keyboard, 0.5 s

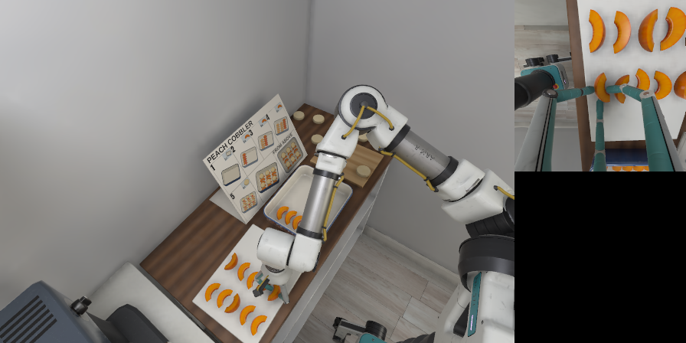R -7 956 318, 0 100 0, -38 0 93, 25, tips 0 -19 199, 18 11 200, -15 8 199. Base. Camera 989, -6 77 64, 100 7 0

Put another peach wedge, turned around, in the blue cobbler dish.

> d18 r43 w87 q38 x15 middle 0 1 0
